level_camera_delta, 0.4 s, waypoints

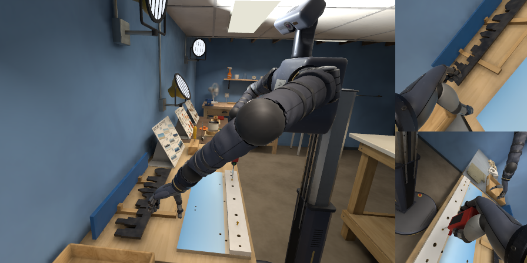R 228 411 1058, 1 100 1, -10 1 -100, 36, tips 15 20 124, 21 71 125, 4 71 125, -12 71 121, -28 67 109. L -92 491 655, 0 100 0, 91 0 -42, 84, tips 15 3 124, 21 -96 125, 4 -96 125, -13 -97 122, -28 -97 106. Base. Camera 614, 1 27 96, 100 -4 0

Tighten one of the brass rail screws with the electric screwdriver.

R501503503501500499485t502536487i499479494m500490497r500495499l500500500 L500500501500498499501t500501500i500500500m500500500r500500500l500501500 B500500500
